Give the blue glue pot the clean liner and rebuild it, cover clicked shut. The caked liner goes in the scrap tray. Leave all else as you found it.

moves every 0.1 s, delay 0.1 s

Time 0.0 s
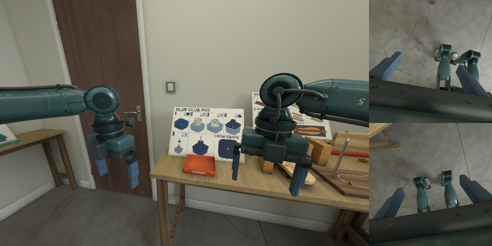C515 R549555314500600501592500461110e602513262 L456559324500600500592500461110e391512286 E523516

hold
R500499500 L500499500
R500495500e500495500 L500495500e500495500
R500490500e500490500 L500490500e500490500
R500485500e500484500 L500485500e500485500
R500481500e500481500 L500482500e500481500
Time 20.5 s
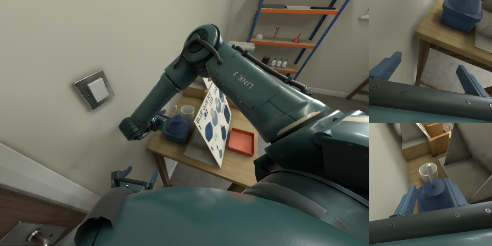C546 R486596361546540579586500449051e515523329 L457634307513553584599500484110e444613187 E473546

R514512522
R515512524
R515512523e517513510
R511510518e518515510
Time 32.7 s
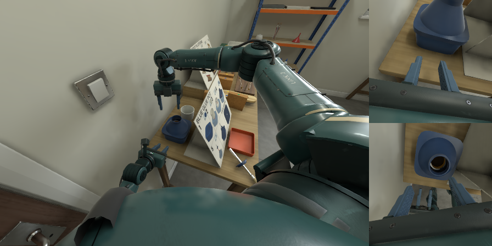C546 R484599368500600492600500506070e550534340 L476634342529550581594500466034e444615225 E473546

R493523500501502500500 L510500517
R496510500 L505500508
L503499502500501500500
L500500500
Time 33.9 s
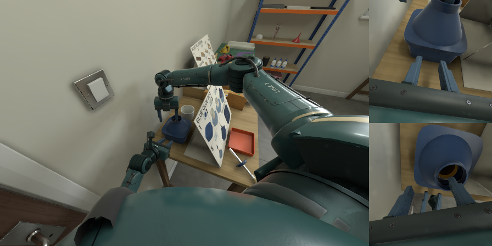C546 R482616367500599488600500504070e546541340 L479634347532550580593500463034e444614230 E473546

R500518497496500500500
R500512498
R500509499
R500509500
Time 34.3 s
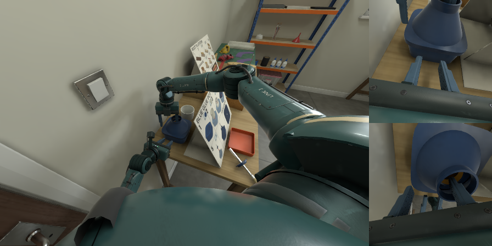C546 R482622366500599483600500504070e544546339 L479634347532550580593500463034e444614230 E473546

R500508500
hold
hold
L499504507
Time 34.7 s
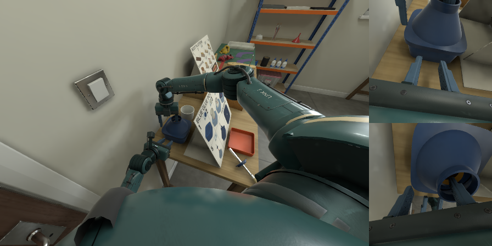C546 R482623366502599483600499504071e543547339 L479634347532550581593500463034e444614231 E473546

L498507513
L499507515
L501505513
L503502511
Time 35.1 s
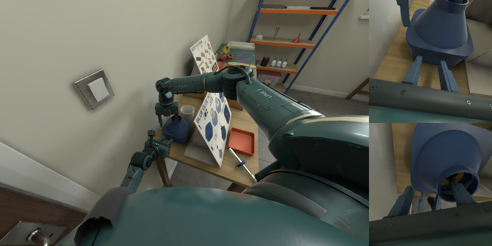C546 R482623366502599483600499504070e543547339 L479636352532550581593500463034e444612235 E473546

L502500509
L501497505
L500496502
L500494501
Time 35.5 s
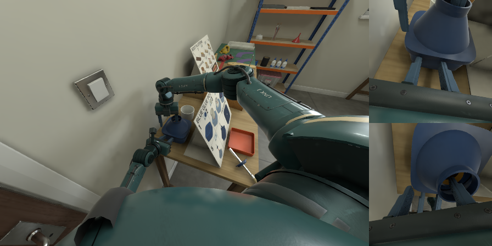C546 R482623366502598483600499504071e543547339 L479636354532550580593500463034e444612237 E473546

L500494501
hold
hold
hold
R501500500 L499502497500500500540
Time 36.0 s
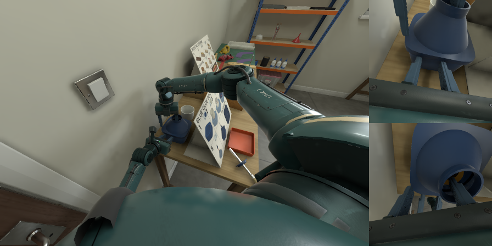C546 R482623366502599483600499504070e543547339 L479634354532550580593500463034e444612237 E473546

R501492501501500501500 L497503493500500500540
R500479503504500501500 L495495489500500500540
R499467505507501501500 L495482488501500500537
R501464507508503501500 L497479492
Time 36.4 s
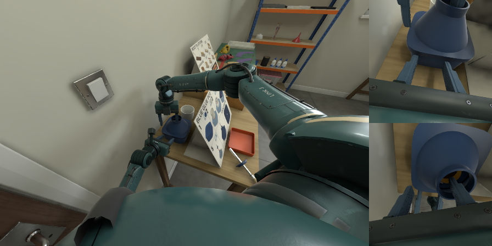C546 R482617366501599487600499504070e546542339 L478632350532550581593500463059e443613233 E473546

R504468510509505500500 L500483499
R507475512509509498500 L503484504500500499500
R510480514510514497500 L504482506
R511483515510516497500 L506483506501499500500
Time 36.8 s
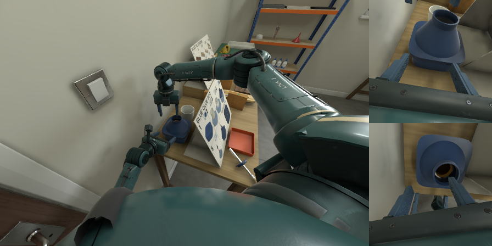C546 R483606370501600498600499497070e549536340 L478626350532549581593500463082e443612234 E473546

R512483516510516497500 L507483508501499500500
R512483516510516497500 L508485509
R511482516510516497500e501484498 L508485510501500500500e500494514
R511483515510516496500 L508486510e495493515
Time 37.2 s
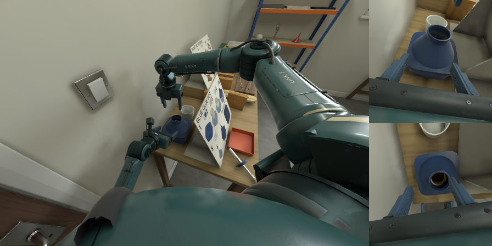C546 R488598376506599511596497473070e552531339 L481619353532548581593500463082e445611238 E473546

R512483514510516496500 L509486510
R512484514510515497500 L508487509501500499500
R511484513509514498500 L507489508
R508488510507511498500 L504494505
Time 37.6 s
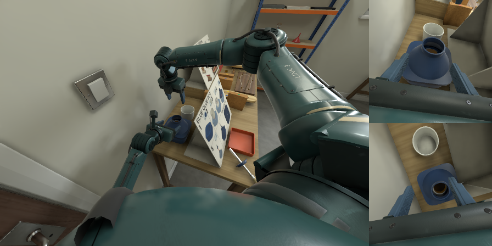C546 R494590383515596524586499449070e552524338 L485612358532547582593500464082e446608245 E473546

R505492507505507498500
L500500500
R501499501501501500500
hold
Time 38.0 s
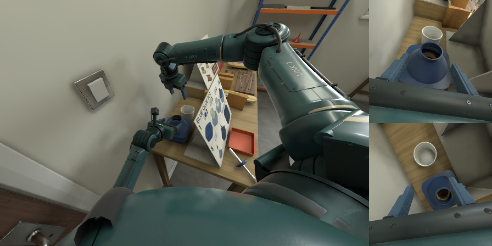C546 R496588385520594528581500442070e552523338 L486611359532547582593500464082e446608245 E473546

hold
L502502505500501500490
L505504511
L507505516499500500500
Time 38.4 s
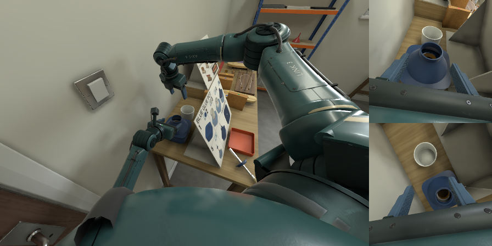C546 R496587386520594528581501442070e552523338 L486612360533547582593500463077e447607247 E473546

L508506518
L508506519
L507507518
L506506516
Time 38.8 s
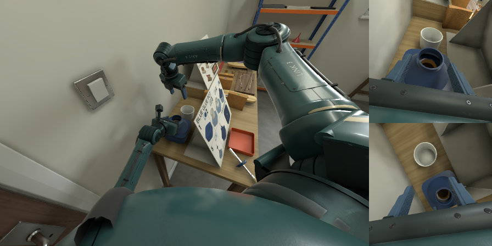C546 R496587385520594528581501442070e552523338 L489614366533548582593499463072e449604252 E473546

L505505512499500500500e499491512
L503502507
hold
hold
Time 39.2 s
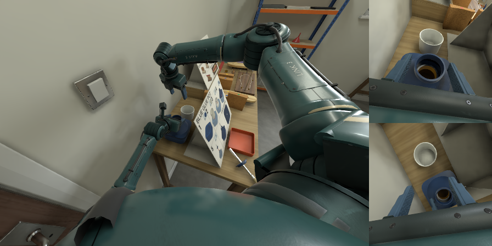C546 R496588385520594528581501442070e552523338 L491616372533548581593499463072e450601257 E473546

hold
L500500500500500500460
L500500500500500500460
L500500500500500500460
L500500500500500500460
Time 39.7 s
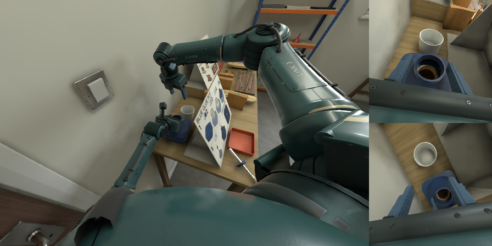C546 R496588385520594528581501442070e552523338 L491616372533548581593499463062e450601257 E473546

L500500500500500500490
L500500500500500500490
L500500500500500500490
hold
L500497500
L500491500
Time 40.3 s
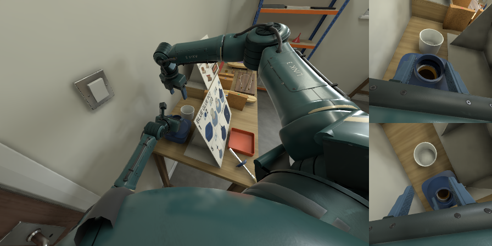C546 R496588385520594528581501442070e552523338 L491616372533548581593499463057e450601257 E473546

L500482500
L500474500
L500473500e489493509
L500478500e486492509
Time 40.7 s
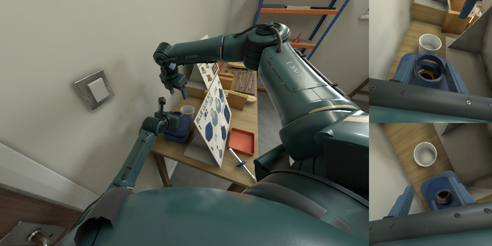C546 R496588385520594528581501442070e552523338 L491608372533548581593499463057e449600258 E473546

L500487499
L500494499
hold
hold
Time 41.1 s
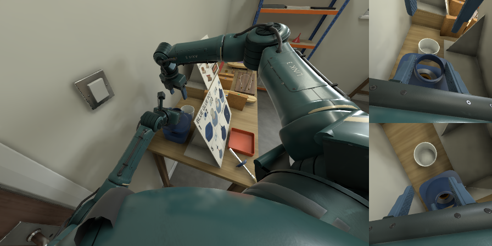C546 R496588385519594528581501442070e552523338 L491603372533548581593499463057e446598261 E473546

hold
L498500492500499500500
L495500483500497499500
L491501470500494499500
L487502460501492500500
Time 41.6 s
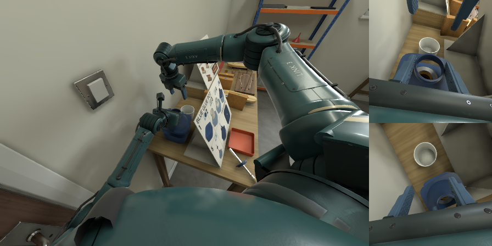C546 R496588385519594528581501442070e552523338 L489603367531548582594498466057e445602255 E473546

L486503453501491500500
L485504450500491500500
L485507448500491500500
L485511449500493500500e492516452
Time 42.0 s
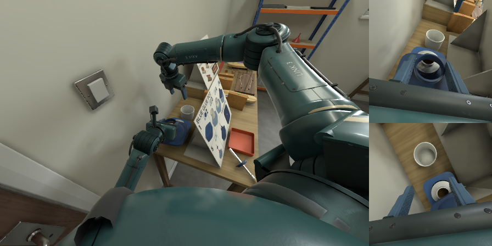C546 R496588385519594528581501442070e552523338 L484604350521548585597499476057e446610241 E473546

L487516450e483512452
R500501499 L489521452500500499500
R499508495 L490525453500502499500
R498517491 L491527454
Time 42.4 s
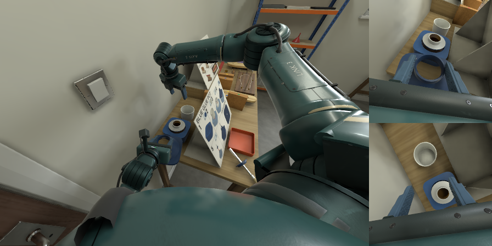C546 R496588385519594528581501442070e552523338 L479611327517548586598499482057e438616215 E473546

R497530484 L491530457500502500500
R496539479 L492534462500503500500e477491454
R496544476 L493539474e479490467
R495543476 L494542485499502500500e488493479
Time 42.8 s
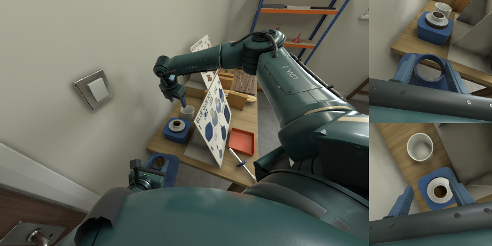C546 R494599379520594528581501442070e552527339 L475622311519548586598499479057e432614199 E473546

R496533482499500500500 L496534493e500497487
R498522488 L497523497500501500500e503499492
R498511494 L499511499e503500497
Le501500499
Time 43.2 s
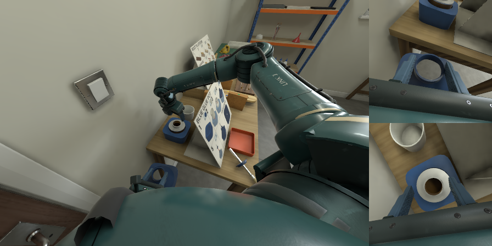C546 R493614371520594528581500442070e549534340 L473637307521548585597499477057e430612192 E473546

R500500500
hold
hold
Re494489499
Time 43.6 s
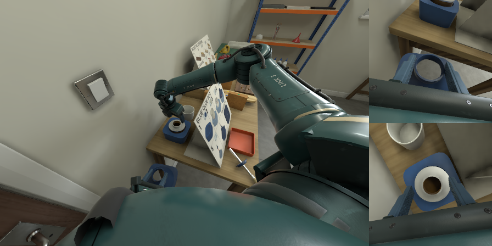C546 R493614371520594528581500442070e549534340 L473637307521548585597499477057e430612192 E473546

Re489481498
Re487478497
Re486479496
Re486480495
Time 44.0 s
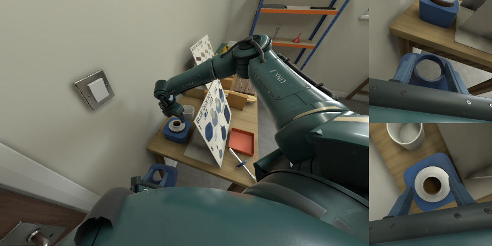C546 R493614371520594528581500442070e545526338 L473638307521548585597499477057e430612192 E473546

hold
hold
hold
R500506500500500500494
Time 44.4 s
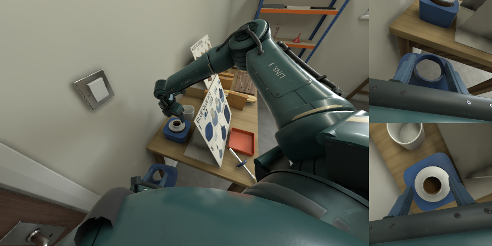C546 R493614371520594528581500442070e543522338 L473637307521548585597499477057e430612192 E473546

R500512500 L500500500
R500517499e501516503
R500520499e503522504
R500518500e504520503
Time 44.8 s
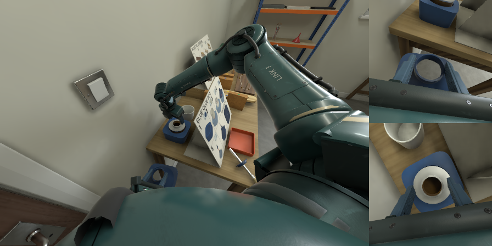C546 R493618371520594528581500442064e542526338 L473637307521548585597499477057e430612192 E473546

R500513500e501515502
R500507500e501508501
hold
hold
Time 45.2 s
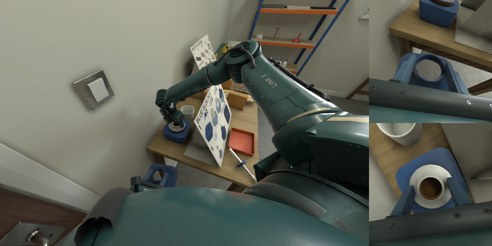C546 R493624371520594528581500442064e543533339 L473638307521548585597499477057e430612192 E473546

hold
R500500500500500500460
R500500500500500500460
R500500500500500500460
R500500500500500500460
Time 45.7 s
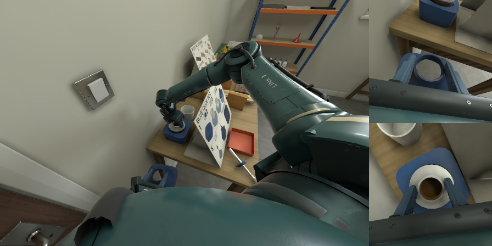C546 R493624371520594528581500442051e543533339 L473638307521548585597499477057e430612192 E473546

R500500500500500500490
R500500500500500500490
R500500500500500500490
hold
R500495499
R500487499e508501501
R494483491e506501501
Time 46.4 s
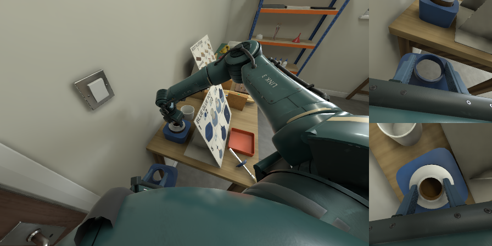C546 R492622371520594528581500442050e544532339 L473638307521548585597499477057e430612192 E473546

R484487477e494497499
R475493464
R470498458
R469502456
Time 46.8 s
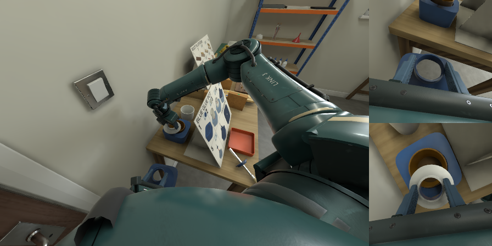C546 R485618360520594528581500442050e542531339 L473637307521548585597499477057e430612192 E473546

R470507455
R477519466500500500500
R488537483
R498546498
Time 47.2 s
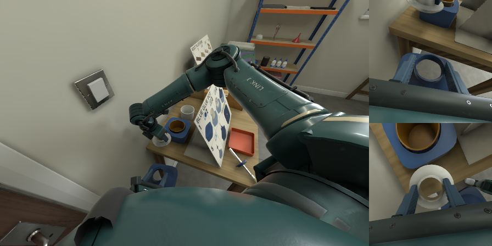C546 R474626345520594528581500442050e527537336 L473637307521548585597499477057e430612192 E473546

R502541504
R502529505
R501519502
R500510501
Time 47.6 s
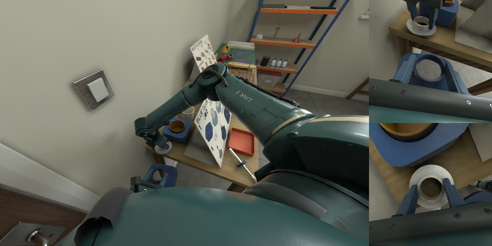C546 R475639346520594528581500442050e525545335 L473637307521548585597499477057e430612192 E473546

hold
hold
hold
R501500500500500500540
R501500500500500500540
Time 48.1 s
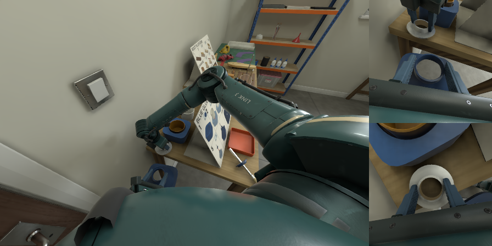C546 R475641346520594528581500442053e525546335 L473637307521548585597499477057e430612192 E473546

R500500500500500500540
R500500500500500500540
R500500500500500500537
hold
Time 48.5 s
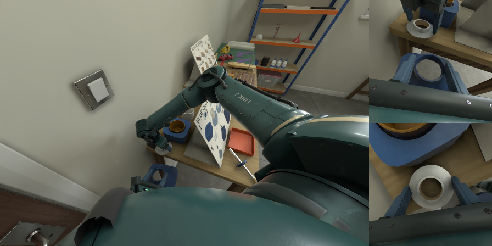C546 R475641346520594528581500442085e525546335 L473637307521548585597499477057e430612192 E473546

hold
hold
hold
hold
R500496500
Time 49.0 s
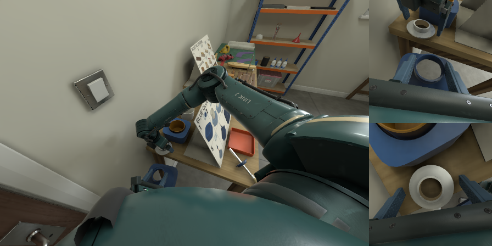C546 R475641346520594528581500442108e525546335 L473637307521548585597499477057e430612192 E473546

R500488500
R499475500
R499462500
R504456506500501500500
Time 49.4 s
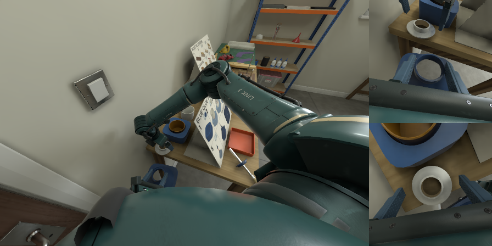C546 R475634346520594528581500442108e526543336 L473637307521548585597499477057e430612192 E473546

R511458515499503501500
R519468526498506502500
R526483536497509502500e528488505
R529496540496510502500
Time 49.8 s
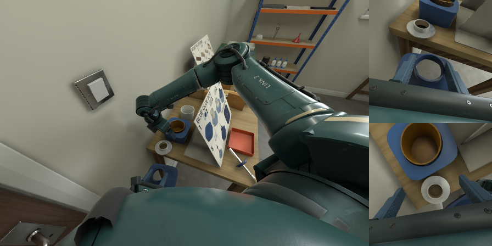C546 R482618356520595524576501435108e538532338 L473637307521548585597499477057e430612192 E473546

R528500539497510502500
R524501532498508502500
R517501523498506502500
R509500513
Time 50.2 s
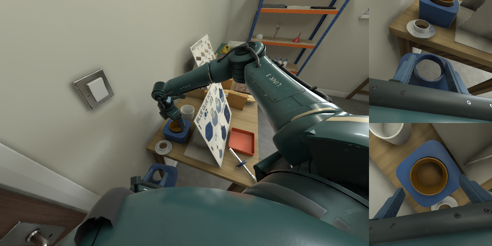C546 R491618368519596519569500428108e545533339 L473637307521548585597499477057e430612192 E473546

R504500506500502500500
hold
hold
hold
R499505500
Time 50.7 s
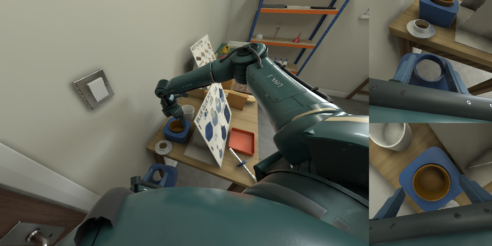C546 R493618371519597517567500426108e547533339 L473637307521548585597499477057e430612192 E473546

R499511500
R500517500
R500520500
R500518500
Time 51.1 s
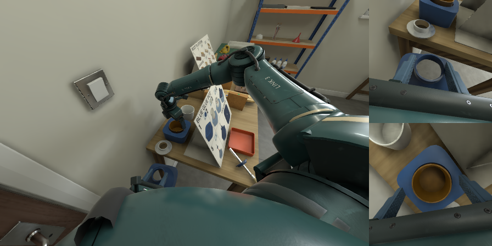C546 R492622371519597517567500426108e546536340 L473637307521548585597499477057e430612192 E473546

R500514500
R500507500
hold
hold
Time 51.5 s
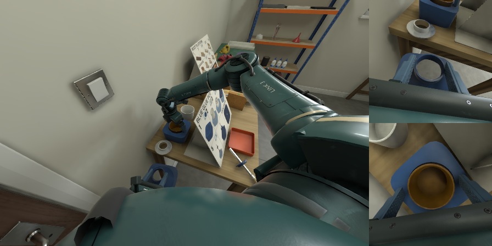C546 R493628371519597518567500426108e544539339 L473637307521548585597499477057e430612192 E473546

R500500500500499500460
R500500500500499500460
R500500500500500500460
R500500500500500500460
R500500500500500500460
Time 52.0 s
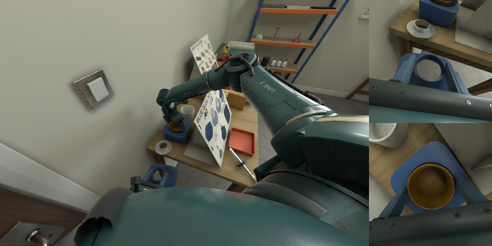C546 R493628371519597518568500426090e544539339 L473637307521548585597499477057e430612192 E473546

R500500500500500500490
R500500499500500500490
R500500500500500500490
R500498500
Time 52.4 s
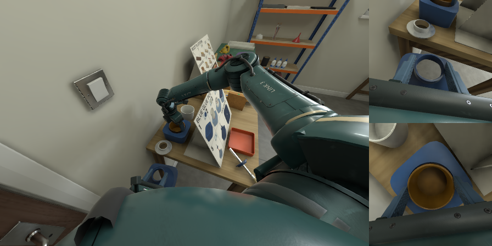C546 R493628371519597518568500426087e544539339 L473637307521548585597499477057e430612192 E473546

R500490500
R500480500
R500469500
R500460501
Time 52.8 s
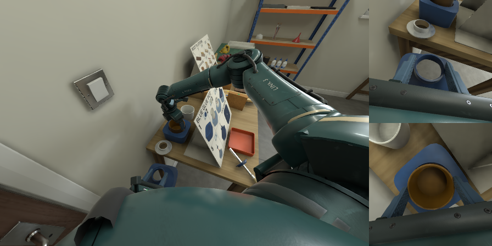C546 R492622371519597518568500426087e546537340 L473637307521548585597499477057e430612192 E473546

R501452502500502500500
R502447503500504500500
R504445504500506500500e507471496
R505443506500508500500
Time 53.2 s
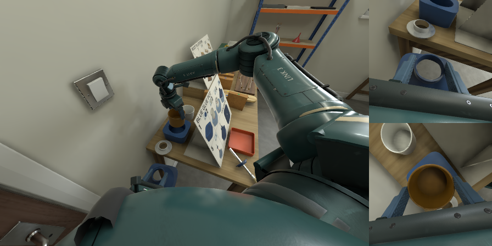C546 R493602371519597517565501424087e550528339 L473637307521548585597499477057e430612192 E473546

R506443507500509499500
R506443507500509499500
R506443507500509500500
R509443506500510500500
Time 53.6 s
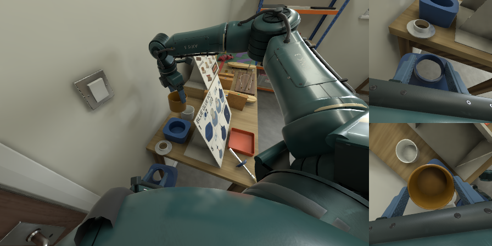C546 R496579374522597515555500416087e552517337 L473638307521548585597499477057e430612192 E473546

R517446504500511500500
R527451502500511499500
R540463499500511499500e529483490
R550476495500511500500
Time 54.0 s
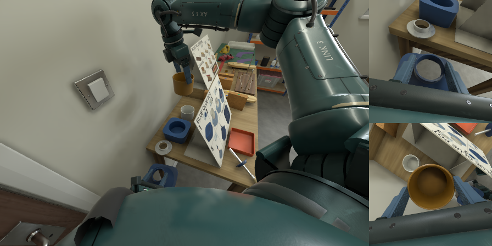C546 R504557375523597511542500409087e556509334 L473638307521548585597499477057e430612192 E473546

R556488492500511500500
R557495491500510500500
R557499490500509499500
R557500490499509499500
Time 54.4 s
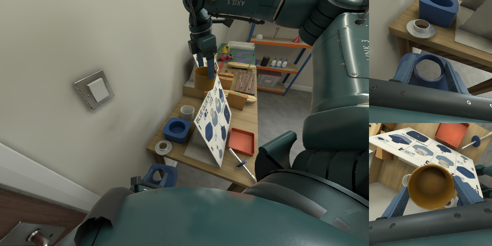C546 R527553372524597508528501404087e575507329 L473638307521548585597499477057e430612192 E473546

R557503490499510500500
R557507490500510500500
R552516489500510499500e539519480
R547527488500511499500e535522480
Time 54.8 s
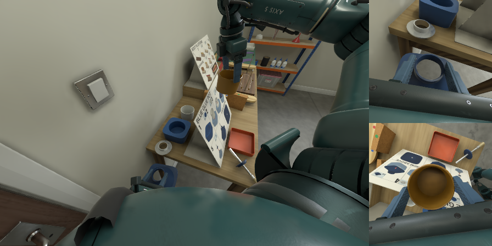C546 R551555368525597504514501401087e594513322 L473638307521548585597499477057e430612192 E473546

R537539489500510499500
R529547489500510500500
R523551489499510500500
R520552490500509500500
